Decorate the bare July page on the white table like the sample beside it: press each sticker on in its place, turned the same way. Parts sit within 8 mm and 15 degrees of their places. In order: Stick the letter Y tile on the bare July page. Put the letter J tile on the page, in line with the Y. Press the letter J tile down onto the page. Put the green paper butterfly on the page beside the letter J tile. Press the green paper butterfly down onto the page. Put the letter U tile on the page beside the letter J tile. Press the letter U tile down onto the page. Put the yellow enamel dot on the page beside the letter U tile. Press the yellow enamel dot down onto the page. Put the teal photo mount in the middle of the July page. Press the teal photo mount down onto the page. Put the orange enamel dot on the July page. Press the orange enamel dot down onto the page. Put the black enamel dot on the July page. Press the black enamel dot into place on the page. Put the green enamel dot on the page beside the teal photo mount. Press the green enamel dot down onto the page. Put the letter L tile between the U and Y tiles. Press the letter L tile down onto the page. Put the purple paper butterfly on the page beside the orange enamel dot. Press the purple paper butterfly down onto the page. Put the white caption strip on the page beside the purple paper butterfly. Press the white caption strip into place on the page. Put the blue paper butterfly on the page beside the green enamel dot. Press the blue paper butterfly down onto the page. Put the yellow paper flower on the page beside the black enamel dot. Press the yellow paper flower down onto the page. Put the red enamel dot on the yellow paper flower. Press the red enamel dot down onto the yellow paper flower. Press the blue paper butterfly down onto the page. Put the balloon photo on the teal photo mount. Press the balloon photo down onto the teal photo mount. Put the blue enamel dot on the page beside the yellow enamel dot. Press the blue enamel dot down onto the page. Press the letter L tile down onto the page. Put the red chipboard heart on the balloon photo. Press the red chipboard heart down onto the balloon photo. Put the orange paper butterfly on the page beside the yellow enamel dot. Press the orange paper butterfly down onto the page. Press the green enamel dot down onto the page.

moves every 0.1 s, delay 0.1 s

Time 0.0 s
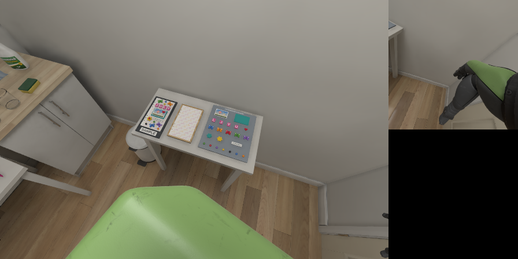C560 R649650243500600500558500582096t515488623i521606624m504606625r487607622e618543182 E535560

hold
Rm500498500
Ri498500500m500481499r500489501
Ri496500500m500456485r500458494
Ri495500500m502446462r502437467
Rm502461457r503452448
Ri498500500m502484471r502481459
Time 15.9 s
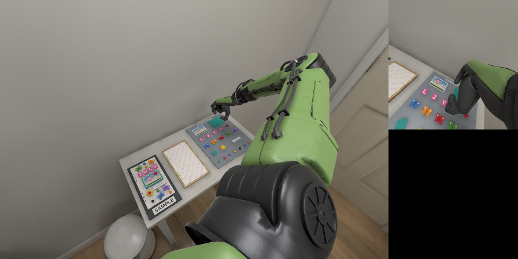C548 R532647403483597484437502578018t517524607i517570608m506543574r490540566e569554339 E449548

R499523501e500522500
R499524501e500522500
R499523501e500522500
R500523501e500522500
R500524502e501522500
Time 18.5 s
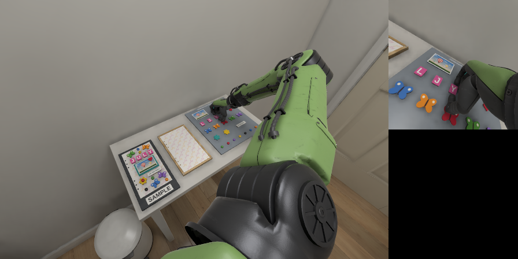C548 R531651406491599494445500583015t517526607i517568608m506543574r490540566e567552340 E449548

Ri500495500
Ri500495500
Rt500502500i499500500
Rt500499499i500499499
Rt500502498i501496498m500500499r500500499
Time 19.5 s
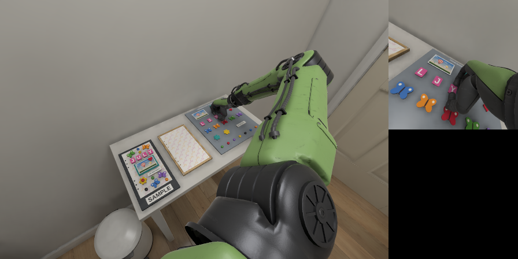C548 R531649406488599491442500581010t518529607i518563608m506543570r490540562e567552340 E449548

R500490500497497504500t500507497i501492497m500500497r500501498
R500496499
Rt500508496i502491495m500500497r500501498
hold
Rt500509495i502490495m500501497r500501497
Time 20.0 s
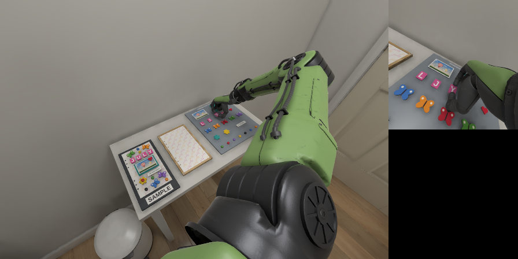C548 R531646406485598488440501580010t518529607i518563608m506543565r490542559e568553340 E449548

R500497499e499496500
R500494499e499493500
R500494499e499493500
hold
hold
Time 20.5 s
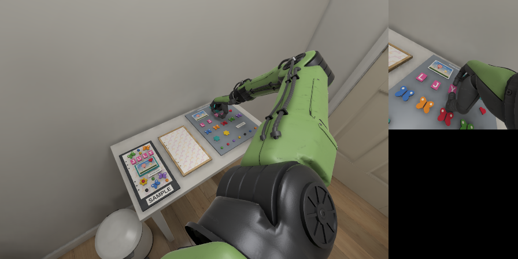C548 R531646405485598488440501580010t518529607i519563608m506544564r490542557e568553340 E449548

hold
hold
hold
R493499497499499501500
R485498492499498503500
R476499487498497504500
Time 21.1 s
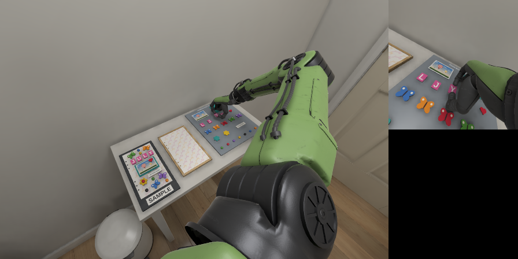C548 R530646405484598487439501580010t518529607i519563608m506544564r490542557e567552340 E449548

R469501483498497504500
R462501480
R459502477500500502500
R458501475501501500500
R459500473502502499500
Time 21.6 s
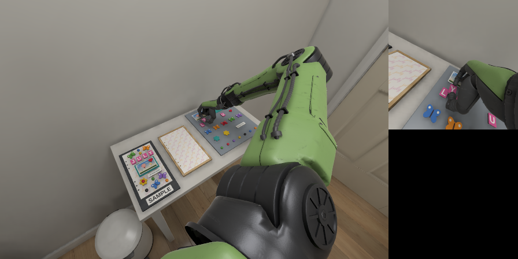C548 R510647394479597485437499578010t518529607i519563608m506544564r490542557e565549341 E449548

R462500470503503497500
R467501469504504495500
R478502472504504494500
R487504477503504494500
R495504485502503495500
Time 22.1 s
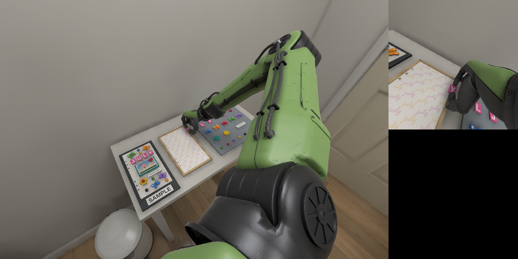C548 R494647380486599491441499581010t518529607i519563608m506544564r490542557e557543345 E449548

R498503491501502497500
R500505496500501497500
R500507499499501496500
R499506501499501497500
R499503501500501498500t500507497i500493497m500500499r500501499
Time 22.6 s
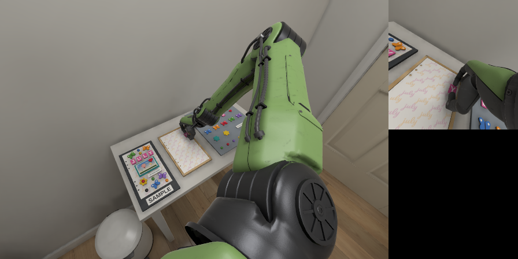C548 R493650376493600493445502583010t518529607i519563608m506544564r490542557e548540348 E449548

R500502500t500502499i500497499r500500499
Rt500499500i500501500m500500501r500499500
Rt500497500i501502500m500500501r500499501
Rt500496501i500504500r500500501
Rt500497500i500505500m500499503r500499503
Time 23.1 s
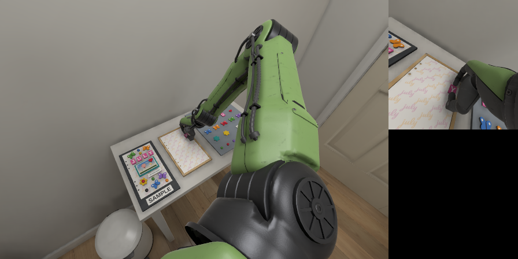C548 R493651376495600493445503584013t518527607i518565608m506544564r490542556e545540348 E449548

Rt499499499i499503499m500500506r500499505
Rm500499507r500499505
Rm500500506r500499506
R499497500500499502500m500500504
R501495498501499503500t500501500m500500503r500500503
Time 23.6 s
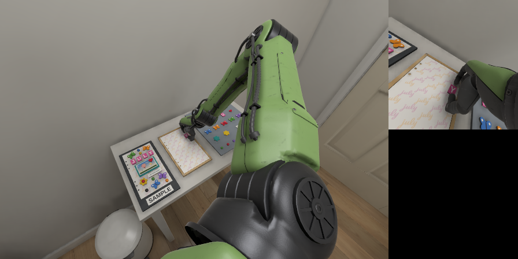C548 R493651376495600493445503584016t517525606i517568608m506543572r490540564e546540348 E449548

R507496492502501506500t500503499i500497499m500500501r500500501
R510498486503502508500t500502500i500498500m500500501r500500501
R507500489t500503499i500497499m500500499r500500499
R502501496t500501501i500500501m500500501r500500501
R499502500500499500500t500502500i500498500m500500499r500500499
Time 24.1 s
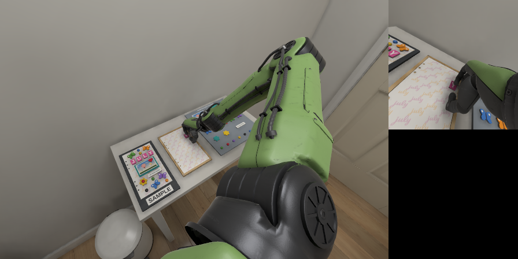C548 R495650372486599496446496584012t517528606i517566607m506543574r490540566e561547343 E449548

Rt500499501i500500501m500500501r500500501
Rt500499500
hold
hold
R499500500499500499500
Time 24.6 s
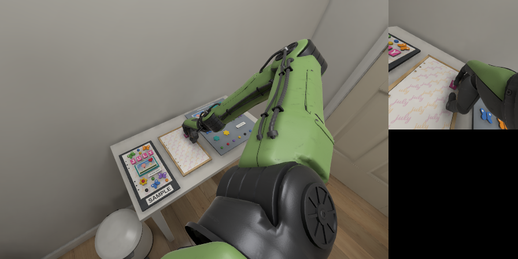C548 R495650372486599496445496584012t517528606i517566608m506543574r490540566e562548343 E449548

R500501500
R501503500498500499500
R500503500498500498500
R499502500
hold
